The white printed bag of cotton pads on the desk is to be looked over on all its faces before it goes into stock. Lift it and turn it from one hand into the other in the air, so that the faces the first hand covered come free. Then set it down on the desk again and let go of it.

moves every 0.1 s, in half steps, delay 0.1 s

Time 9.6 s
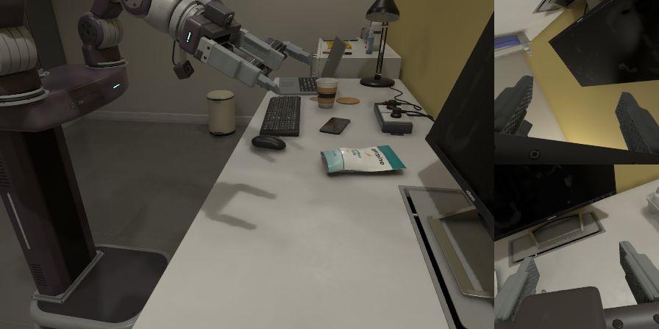C527 R507533386582546466460503408094e408465429 L526550455559522423578461549094e445488518

L519494508446456568500
L516494508442456566500
L517494510440454563500
L517494510439454558500
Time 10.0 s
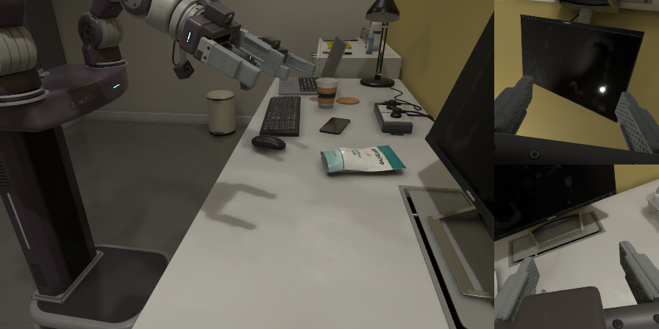C527 R507533386582546466460503408094e408465429 L530549456572525435560526576094e443486515

L517496510436454555500
L517494510434452552500
L517494510432452549500
L517494510429452546500
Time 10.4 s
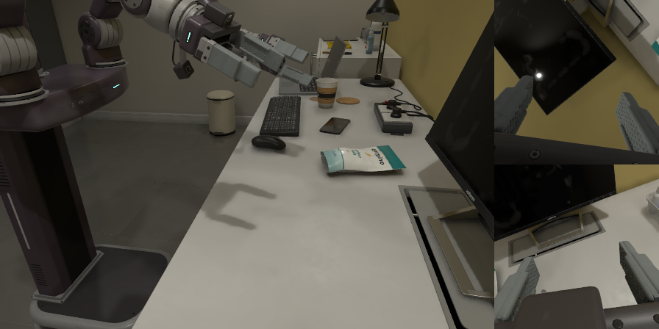C527 R507533386582546466460503408094e408465429 L534548458581529450512577563094e441485511

L516494511427450542500
L516494511426450538500
L516494511424448535500
L517496512424448532500
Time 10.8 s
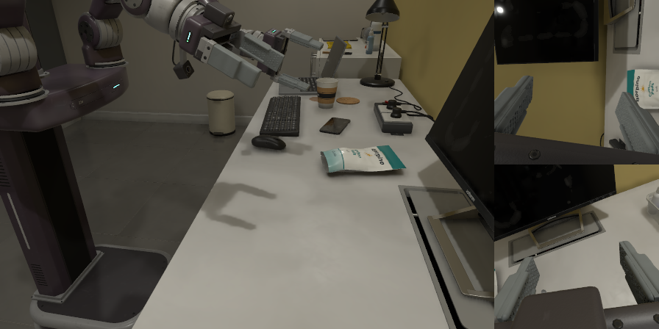C527 R507533386582546466460503408094e408465429 L538548460588532465469595509094e440486508

L516494511423448528500
L514494512421448524500
L514494512421448522500
L514494512422446519500
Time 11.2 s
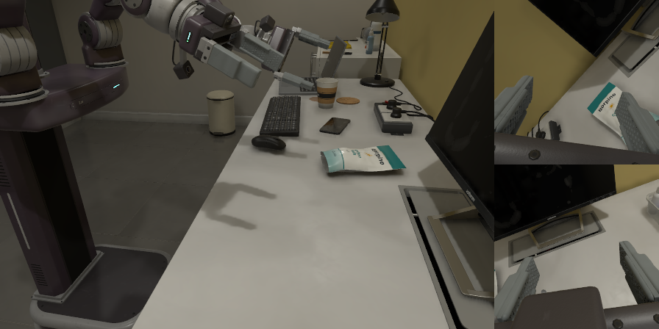C527 R507533386582546466460503408094e408465429 L542547462592535481461572443094e440488504

L514494512421444514500
L511496512426448511500
L510496510435456506500
L507496510450464503500
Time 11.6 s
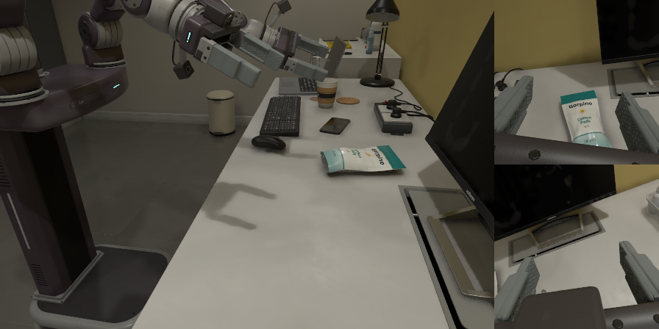C527 R507533386582546466460503408094e408465429 L545546464592538497487523404094e442492501

L505496506464474502500
L501496504480486500500
L498498504492494499500
hold
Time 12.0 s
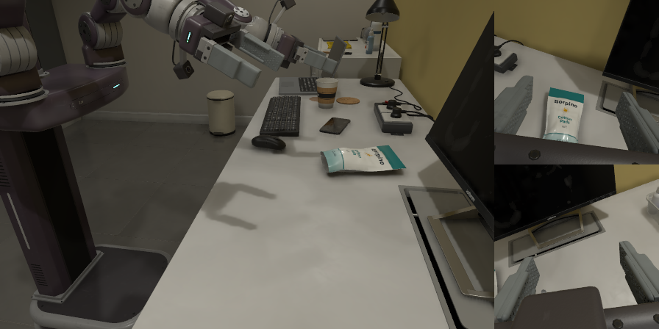C527 R507533386582546466460503408094e408465429 L547546464592539504504500400094e442494499

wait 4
L498498504
hold
hold
hold
R498500501 L500500503
R498506501e502512499 L500508503e503510500
